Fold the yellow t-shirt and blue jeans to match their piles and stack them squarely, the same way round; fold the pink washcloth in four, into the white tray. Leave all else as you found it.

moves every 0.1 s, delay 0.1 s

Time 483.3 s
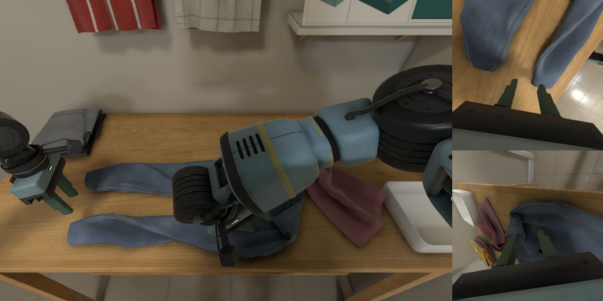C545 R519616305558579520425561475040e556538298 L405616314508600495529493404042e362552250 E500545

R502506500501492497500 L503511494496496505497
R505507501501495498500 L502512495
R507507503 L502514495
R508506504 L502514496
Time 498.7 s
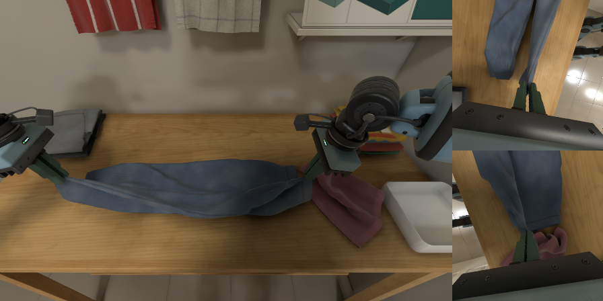C545 R549601328483598511501489599002e619539276 L405598320524597500503499400007e361548249 E500545

hold
L500500500
hold
hold
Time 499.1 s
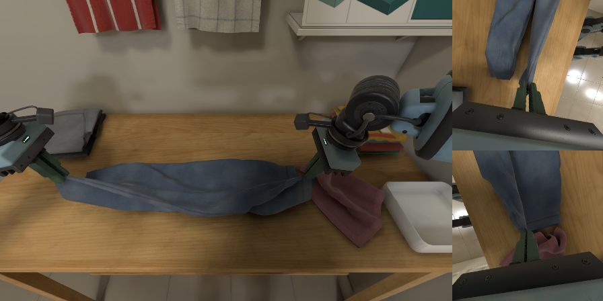C545 R549601328483598511502489599002e619539276 L405598321524597500503499400007e361548250 E500545

hold
R501500500499500500500
hold
hold
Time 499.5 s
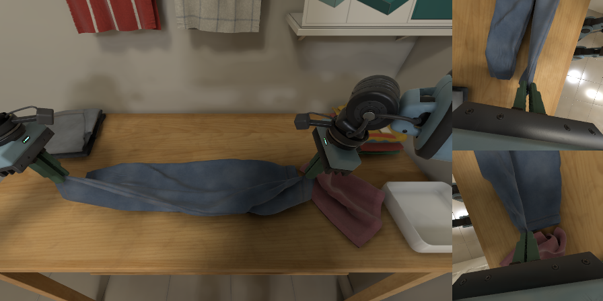C545 R549601328483598510502490599002e619539276 L405598321524597500503499400007e361548250 E500545

hold
hold
R500501503 L500502503499500500500
R499501507499500500500 L499504507498499501500
R499501510498500500500 L499505509498499501500
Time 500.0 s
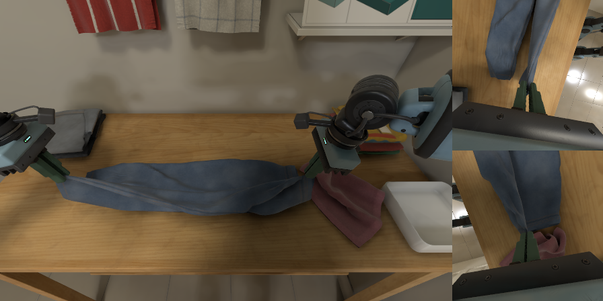C545 R549601329483598510501490599002e619540276 L405599322524597499503498400007e362549250 E500545

R500502511498500500500 L499506510498499501500
R499503512498500500500 L499507511497499501500
R499503512498500500500 L499508512497498501500
R499504513497500500500 L499508513497498501500
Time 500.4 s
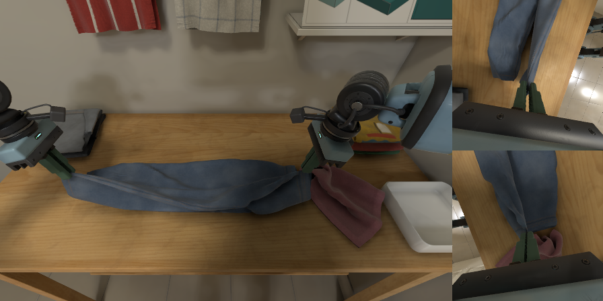C545 R549602334482598507501493600002e616540279 L405602326523597495505494400007e365550255 E500545

R499506514497500500500 L499509514497499501500
R499507514497500500500 L499510514497499501500
R499507514497500500500 L500511514497498501500
R499507514497500500500 L500511514497498502500
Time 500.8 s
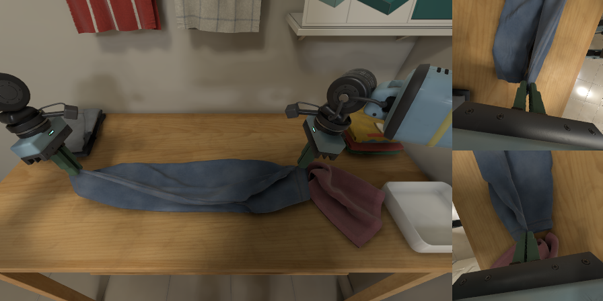C545 R548605340482598502501498600002e611542283 L404606332522597491507489401007e369552262 E500545

R499509514497499499500 L499512514496498502500
R499511514497499499500 L499513514496498502500
R499513514497500500500 L499513515496498502500e518501519
R499514513497500500500 L500513514496498502500
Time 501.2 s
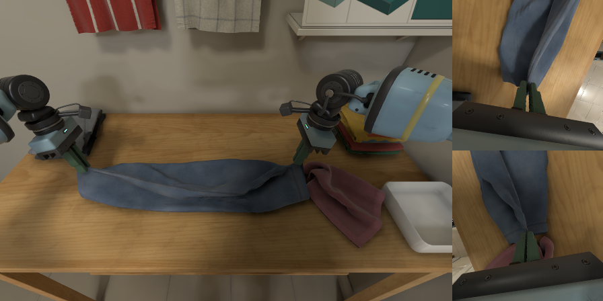C545 R548610346483599497500503600002e604545287 L404612338519597486511484402007e376554270 E500545

R499515512497500499500 L500512514496498502500
R499514511497500499500 L500513512496498502500
R499514510497499499500 L500512511496498502500
R499513508 L500512510497498502500
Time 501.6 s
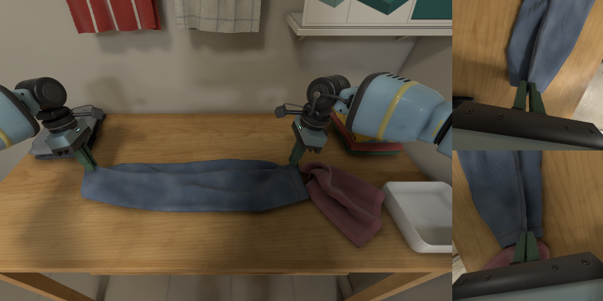C545 R547616351484598492500508600002e597549291 L404617344517596480514478404007e385555278 E500545

R500512507499499499500 L500510509498499502500
R500512506498499500500 L500509507498499501500
R499511505498498500500 L500509506498499501500
R499510505 L500509505498499502500
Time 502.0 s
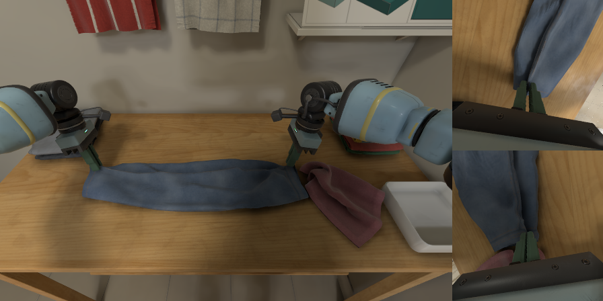C545 R547621354485598489498511599002e590552293 L404621348516596477517474405007e393557284 E500545

R500509504499499499500 L501507504
R500508503 L501506504499499501500
R500506502499499500500 L500505503499499501500
R500504501 L500503501499500501500
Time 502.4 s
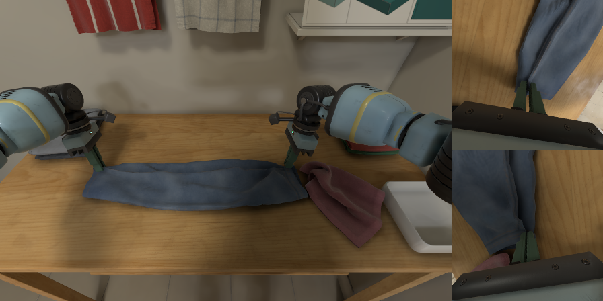C545 R547625356486598487497513599002e586555294 L404624350514596475519472406007e400558287 E500545

hold
hold
hold
R501501500500500500510 L500500501500500500503
R501502501500500500516 L500501502500500500513
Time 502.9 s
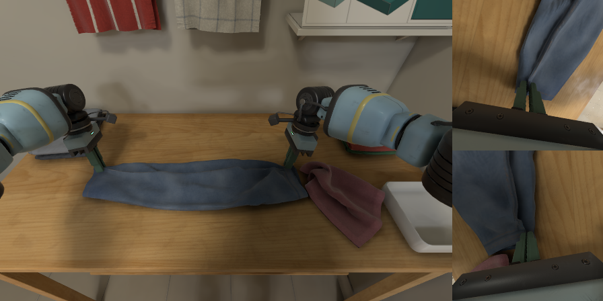C545 R547626356486598487496513599002e585555294 L404625350514596474518472406007e402559288 E500545

R500502501 L501502502
R499502500500500500508 L500502501500500500510
R500502500 L500502500
hold
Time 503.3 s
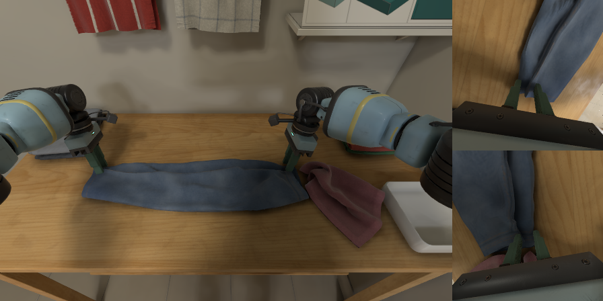C545 R547627356486598487496513599026e584556294 L404625350514596474518472406030e404559289 E500545

R500497501 L500498501
R499493501500500500504 L500493502500500500503
R499490501 L501490502
R500489501499500500503 L501489502
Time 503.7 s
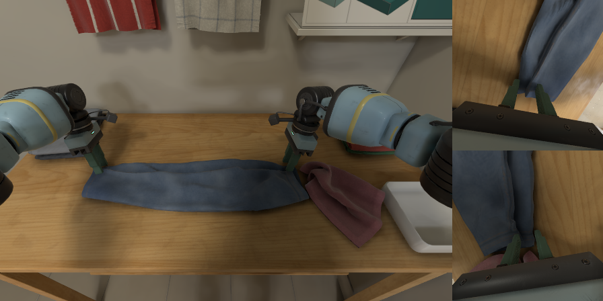C545 R547625356486598487496513599030e584555295 L404624351514596474518472406033e405558289 E500545

R500488502 L501488502
R499488502500500500503 L501488502500500500505
R499490501 L502490502
R498492500 L502492501
